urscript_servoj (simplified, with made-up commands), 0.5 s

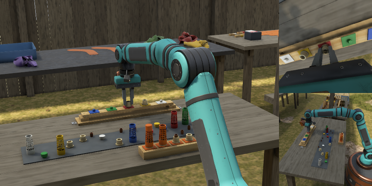R joints -10 25 75 0 79 10, 888 148 66, 1 0 -100, 0 100 0, 21. Camera -786 497 634, 93 -22 -30, -24 -97 -3
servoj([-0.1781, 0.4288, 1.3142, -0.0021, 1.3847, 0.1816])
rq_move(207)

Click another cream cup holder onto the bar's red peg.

servoj([-0.1784, 0.4313, 1.3168, -0.0015, 1.3855, 0.1820])
rq_move(255)
